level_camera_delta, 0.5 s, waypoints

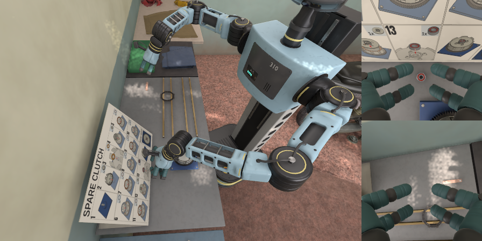R -165 556 692, -46 88 -9, 5 13 99, 25, tips 19 -21 109, 19 21 109, -19 21 109, -19 -21 109. L -86 693 257, -46 89 -3, -6 0 100, 22, tips 18 19 109, 19 -19 109, -19 -19 109, -19 19 109. Base. Camera 1450, 3 81 58, 100 -4 0

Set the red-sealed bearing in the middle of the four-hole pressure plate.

R501500499500500500501t500499500i500500500m500500500r500500500 L490545497500500501501t500500500i500500500m500500500r500500500 B500500500
